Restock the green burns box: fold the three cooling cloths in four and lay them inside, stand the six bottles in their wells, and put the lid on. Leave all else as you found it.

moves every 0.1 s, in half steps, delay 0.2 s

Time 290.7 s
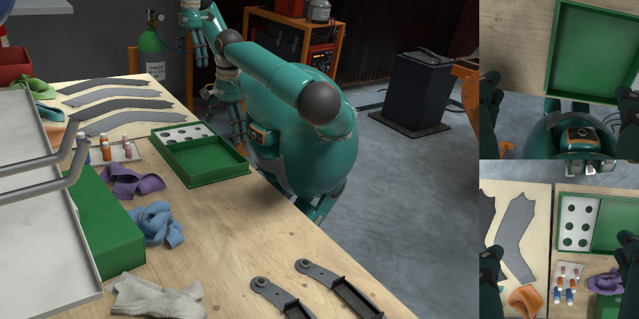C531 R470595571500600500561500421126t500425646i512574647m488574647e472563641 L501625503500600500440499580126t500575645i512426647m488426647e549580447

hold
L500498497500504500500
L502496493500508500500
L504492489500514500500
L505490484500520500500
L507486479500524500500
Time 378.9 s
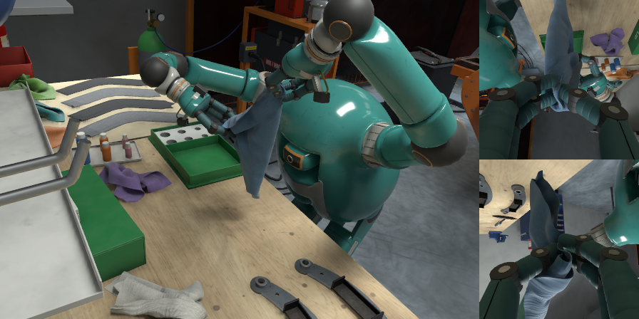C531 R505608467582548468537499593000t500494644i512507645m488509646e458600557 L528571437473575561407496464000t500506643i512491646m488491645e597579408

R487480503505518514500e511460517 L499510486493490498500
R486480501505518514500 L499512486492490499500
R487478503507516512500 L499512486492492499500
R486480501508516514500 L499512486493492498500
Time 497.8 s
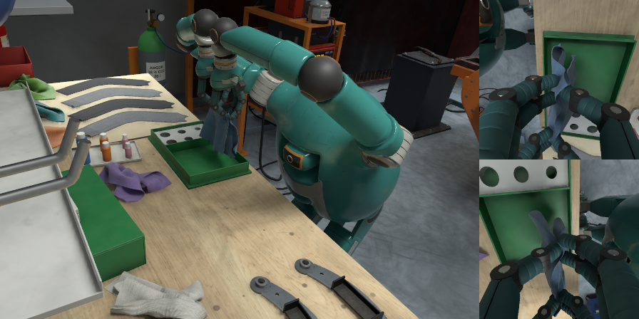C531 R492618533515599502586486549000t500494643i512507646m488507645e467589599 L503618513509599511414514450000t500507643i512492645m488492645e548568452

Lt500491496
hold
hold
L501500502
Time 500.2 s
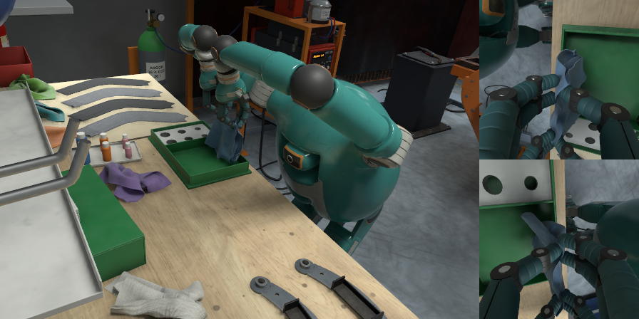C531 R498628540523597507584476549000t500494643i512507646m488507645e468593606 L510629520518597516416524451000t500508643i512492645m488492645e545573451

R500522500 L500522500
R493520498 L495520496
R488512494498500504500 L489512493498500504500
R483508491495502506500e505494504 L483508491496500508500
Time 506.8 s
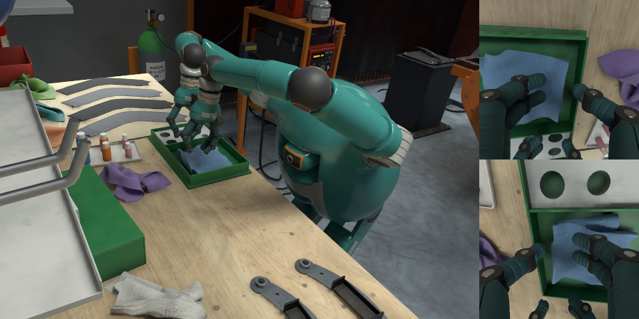C531 R470640526490599487585515550031t500475645i512523647m488523647e467596606 L483640502484599497414484451031t500525645i512476646m488476646e544574451

R499470506504500495500m500502500 L505470496504500495500
R500472503t500498500i500503500m500502500 L505472496502500496500t500502500i500498500m500498500
R500478503503500498500i500502500 L503478498502500496500
R500486503 L502486499
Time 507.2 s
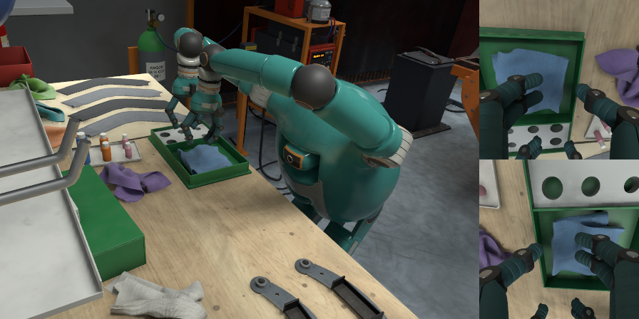C531 R470633527494599490586510550037t500472646i512526647m488526647e467594605 L484633502488599499414489450037t500528645i512473646m488473646e545572451

R498494501 L500494500
hold
hold
R496500495502502499500 L509498488502498499500t500502500i500499500m500499500
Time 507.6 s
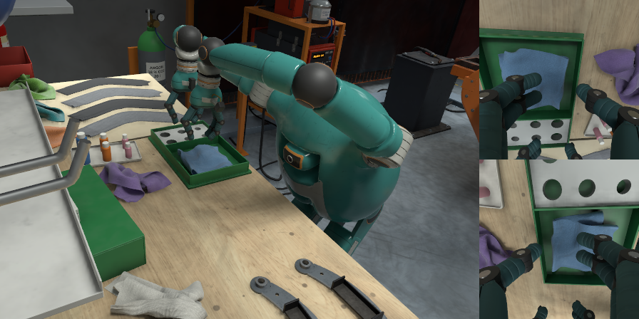C531 R470630527495599491586509551039t500471646i512528647m488528647e467593604 L485629501489599500414491450040t500529646i512472646m488472647e546572451

R493500488502504499500i500499500 L517496477t500504500i500496500m500496500
R491502479502504499500 L526492465504496499500
R488502474503506498500t500501500m500499500 L535488457504496499500t500504500i500496500m500496500
R485502471505506496500 L541488448506496498500t500504500i500496500m500496500
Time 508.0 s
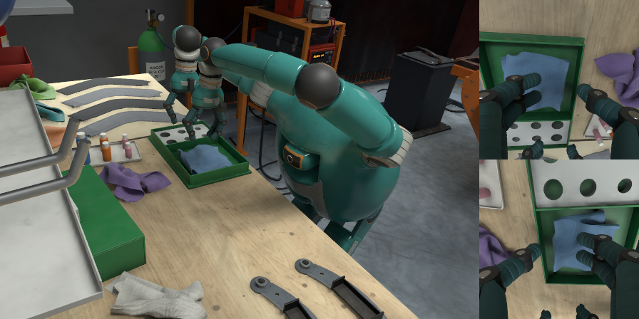C531 R469630526496600492587508549039t500471646i512528647m488528647e466593602 L487629499490599501414492450042t500530646i512471646m488471647e548571448

R485502468503508498500 L544488443506496498500t500504500i500496500m500496500e549492442
R486504465503508498500 L547488440506496498500t500505500i500495500m500495500e554492443
R487504467506508498500t500501500i500499500 L549488442506496498500
R487504467506508498500 L547492440505496496500t500506500i500494500m500494500
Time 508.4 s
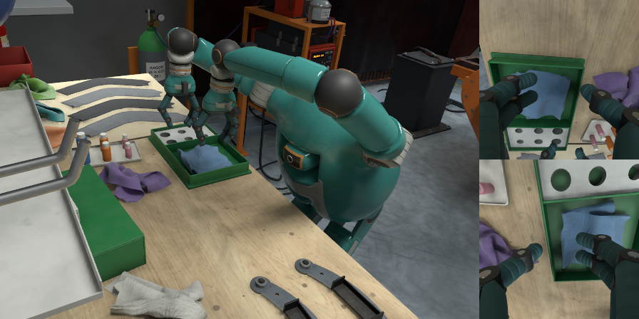C531 R466630519498600495589504544038t500472646i512527647m488527647e463593593 L497626487490599505416495446052t500535645i512466646m488466647e560569433

R486504465503508498500 L547494440505496496500t500504500i500496500m500496500
R486506465503508498500m500499500 L547496440506494498500t500506500i500493500m500493500
R489508466503508498500 L547498440507492499500t500503500i500496500m500496500
R490510465502508499500 L547500440507490502500t500507500i500493500m500493500
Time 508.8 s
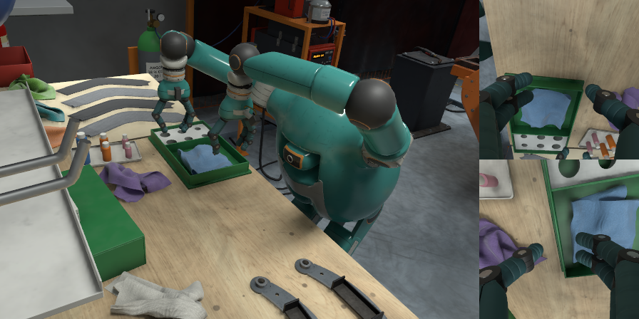C531 R463631512500600499592501539037t500473646i512527647m488527647e460593583 L507624474491599509418498443063t500541645i512461646m488461647e573571421

R490512465500508500500 L550500441509488505500t500504500i500497500m500497500
R490518465498508501500 L550500441509486508500t500508500i500492500m500492500e588518460
R490522465498508501500 L550502441508486507500t500503500i500496500m500496500e590520466
R492526463500508500500 L549502442508486507500t500509500i500491500m500491500e588526470
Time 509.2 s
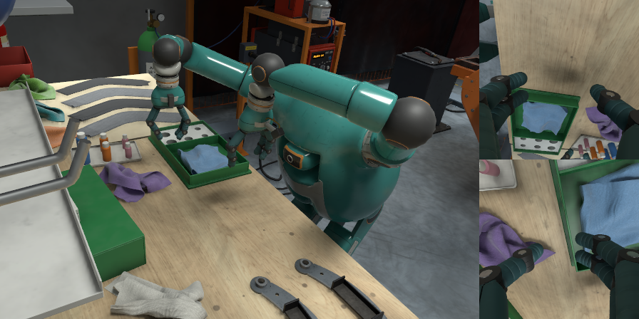C531 R461634504501600500594499533036t500473645i512527647m488526647e459595576 L518624461487598515423499437075t500547646i512455646m488455647e591575411

R492530463500508500500 L547504440509486505500t500503500i500497500m500497500e589530474
R495534464501508502500 L549504439511486507500t500509500i500491500m500491500
R495536464500508500500 L549506442509486508500t500502500i500498500m500498500
R496534465498508501500e499506473 L546506449508488507500t500509500i500491500m500491500
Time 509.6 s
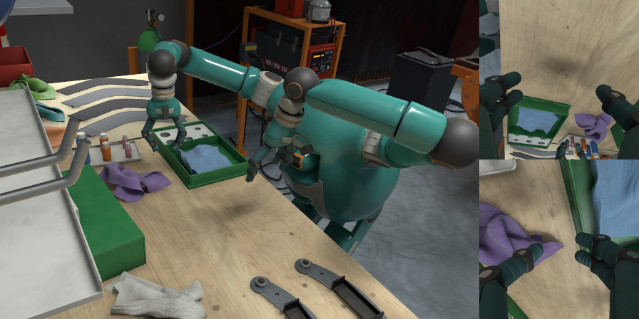C531 R459639497501600500596499528036t500473645i512526647m488526647e458596570 L528625450480596519429499429088t500553646i512448647m488448647e606580407

R495532471498508501500 L540506454506488505500t500502500i500498500m500498500
R497524477 L532506463505490504500t500507500i500493500m500493500
R498520484500504500500 L522506473502494503500
R498510491 L512504486
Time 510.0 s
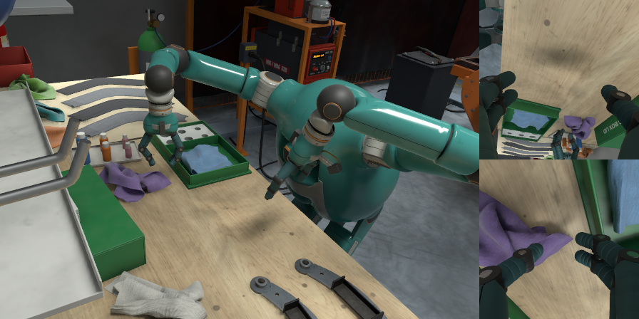C531 R458646489500600500597500522036t500473645i512526647m488526647e458598564 L538626439472594522437500423101t500560646i512441647m488441647e624587405

hold
hold
hold
R500498500500494500500
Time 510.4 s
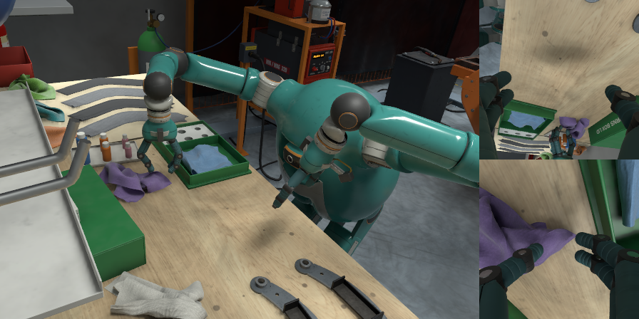C531 R458649487500600500598500520036t500473645i512526647m488526647e458600561 L541627435470593523439500421109t500564646i512438647m488438647e629590405

R498498501500486500500t500501500i500499500
R500500503500480500500m500499500
R498500504500474500500
R498500504500470500500i500499500
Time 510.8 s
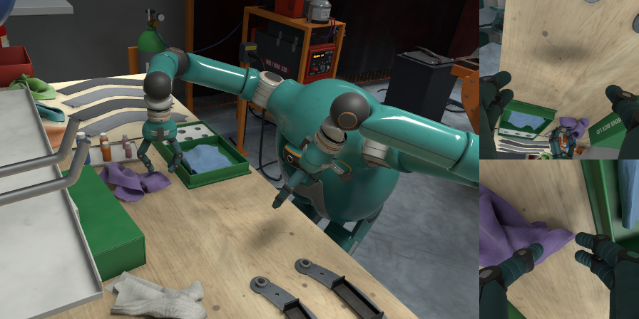C531 R458649487500600500597500525036t500473645i512526647m488526647e458600561 L541627435471593523439500421109t500564646i512438647m488438647e629590405

R499500506500466500500
R499500506500464500500t500504499i500497499m500497499
R498500504500466500500t500501500i500499500m500499500
R500500503500466500500t500504499i500497499m500497499
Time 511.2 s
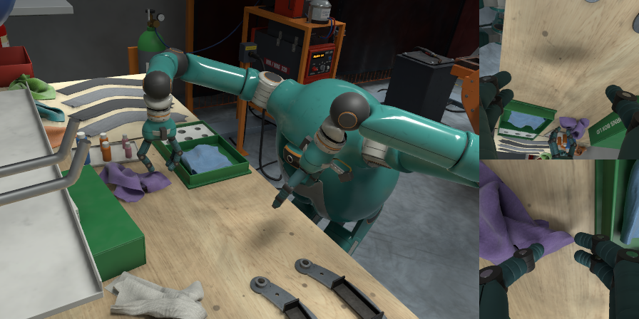C531 R458649488500600500589500546034t500474645i512525647m488525646e457601562 L541627435471593523439500421109t500564646i512438647m488438647e629590405

R500500503500466500500t500499500i500501500m500501500
R498500504500466500500t500503500i500498500m500498500
R498500504500464500500t500499501i500500501m500500501
R500500503498464501500t500503500i500498500m500498500
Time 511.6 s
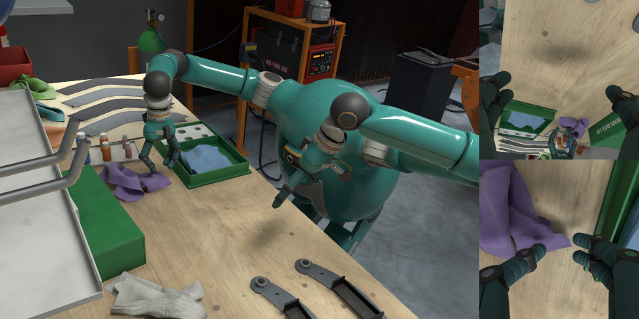C531 R458649489500600500574500568030t500477645i512523646m488523646e457601563 L541627435471593523439500421109t500564646i512438647m488438647e629590405

R498500501498466501500t500499500i500499500m500499500
R498500501500466500500
R498500501500466500500t500500501m500501500
R498502501500466500500t500500501m500499500
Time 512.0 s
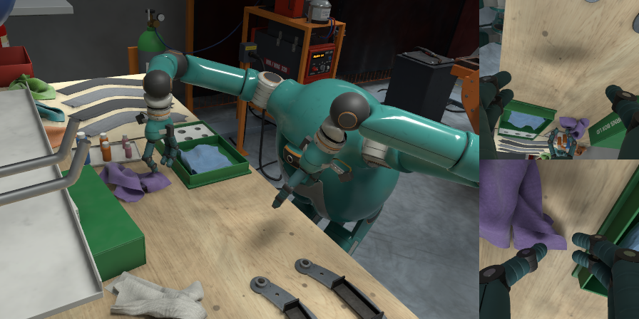C531 R457649490500600500553500585028t500478645i512523646m488522646e457602564 L541627435471593523439500421109t500564646i512438647m488438647e629590405

R500504503500466500500
R500514503500468500500m500499500e499502506
R498524501500472500500t500500499
R500528500500480500500
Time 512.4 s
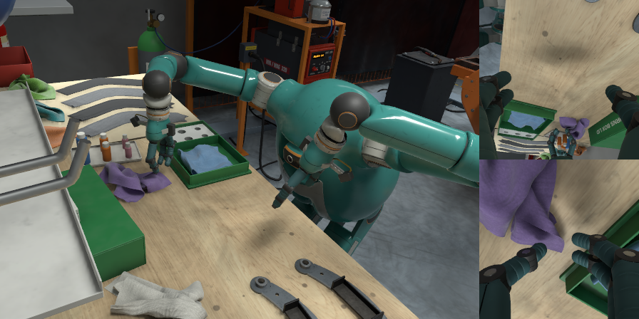C531 R457649490500600500526500597028t500477646i512522646m488522646e457603564 L541627435471593523439500421109t500564646i512438647m488438647e629590405

R502528499500488500500
R500524497
R500522497
R500516497
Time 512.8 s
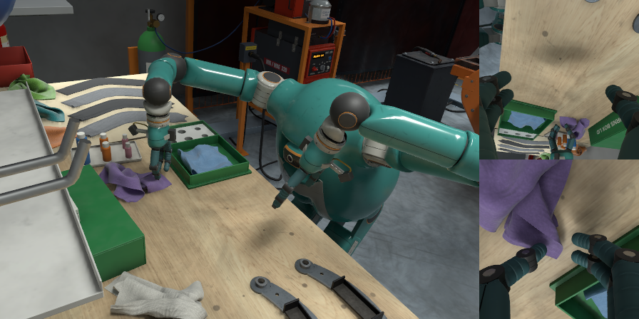C531 R457654490500600500513500599028t500477645i512522646m488522646e456605564 L541627435471593523439500421109t500564646i512438647m488438647e629590405

R499510498
R500506500
hold
hold
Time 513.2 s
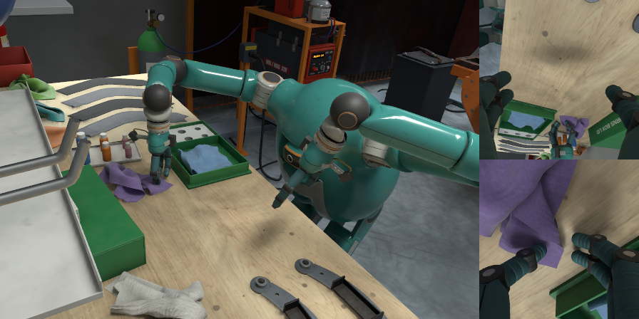C531 R457658489500600500513500599028t500477645i512522646m488522646e456607564 L541627435471593523439500421109t500564646i512438647m488438647e629590405

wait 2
R499500498
Rt500503500i500498500m500498500
R500500497t500502500i500497500
R500500497i500498500m500499500
R499500496t500505499i500495499m500496499
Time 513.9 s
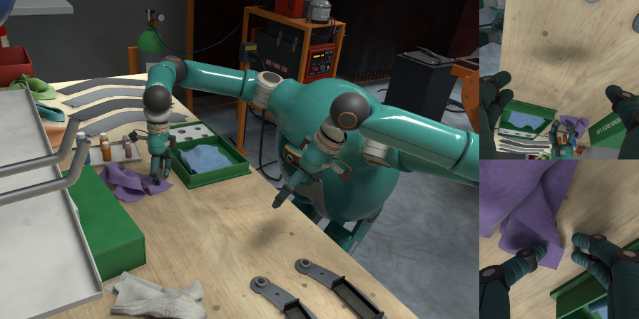C531 R457658489500600500513500599027t500477645i512522646m488521646e456607564 L541627435471593523439500421109t500564646i512438647m488438647e629590405

Rt500504500i500496500m500496500
hold
R500500497t500503501i500497501m500497501
Rt500503501i500496501m500496501
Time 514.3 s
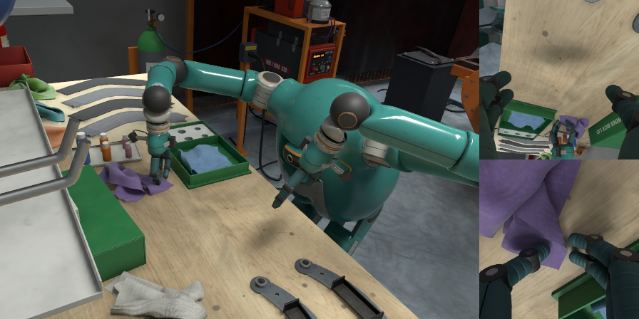C531 R457658489500600500513500599019t500482645i512518646m488518646e456607563 L541627435471593523439500421109t500564646i512438647m488438647e629590405

R500500497t500504500i500496500m500496500
R500500497t500505500i500494500m500495500
R498500497t500504499i500497499m500497499
R498500497t500508497i500493498m500494498
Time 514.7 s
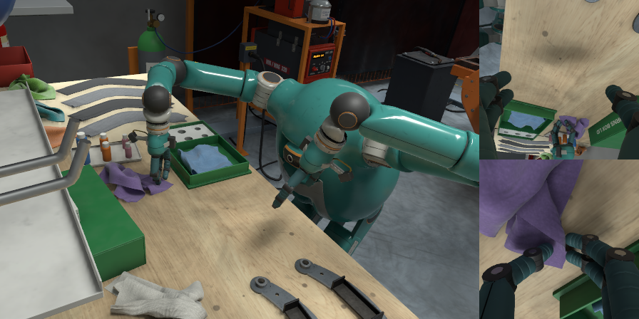C531 R457658488500600500513500599012t500485646i512514647m488514647e456607563 L541627435471593523439500421109t500564646i512438647m488438647e629590405

Rt500512495i500490496m500490496
Rt500511495
hold
Rt500506498i500494498m500496499
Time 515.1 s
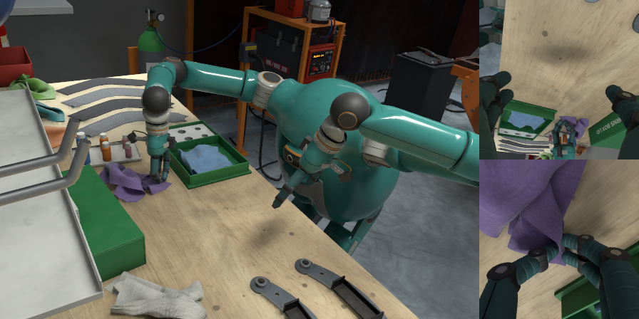C531 R457658487500600500513500599000t500495642i512507645m488506644e456607562 L541627435471593523439500421109t500564646i512438647m488438647e629590405

hold
Rm500496499
Rt500506497i500493497
Rm500495498
hold
Rt500506497
hold
R502498499
R502492499
R503486498
R505480496
